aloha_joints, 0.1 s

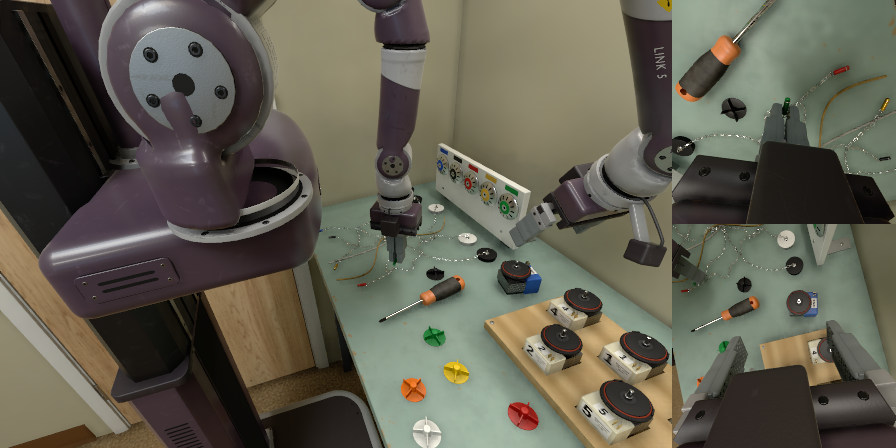R joints 9 42 37 72 51 45 -137, 493 -131 206, 3 55 -83, 100 -6 -1, 94. L joints -26 49 43 94 0 -7 -106, 318 62 70, 1 -1 -100, -74 67 -1, 7. Torso joints 880. Base. Camera 92 -475 528, 16 83 -53, 96 -25 -11
[-0.458, 0.851, 0.759, 1.636, 0.000, -0.118, -1.843, 0.07, 0.151, 0.741, 0.653, 1.250, 0.894, 0.785, -2.398, 1.00, 0.880, 0.000, 0.000, 0.000]

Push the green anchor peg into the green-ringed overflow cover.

[-0.418, 0.819, 0.691, 1.643, 0.141, -0.024, -1.649, 0.00, 0.150, 0.742, 0.652, 1.248, 0.893, 0.785, -2.397, 1.00, 0.880, 0.000, 0.000, 0.000]
